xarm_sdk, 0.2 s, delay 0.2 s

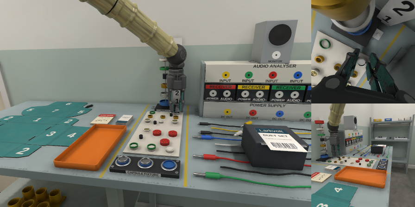R 736 -763 36, -1 -1 -100, -26 -97 1, 29. Base. Camera 5 -450 316, 91 -27 -31, -29 -96 -3
arm.set_servo_cartesian([735.9, -762.7, 35.8, 179.5, 0.4, -15.0])
arm.set_gripper_position(223)
base.move(0.0, 0.0, 0.0)

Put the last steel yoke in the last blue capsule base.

arm.set_servo_cartesian([735.9, -762.5, 29.2, 179.5, 0.4, -14.9])
base.move(0.2, 0.0, 0.0)
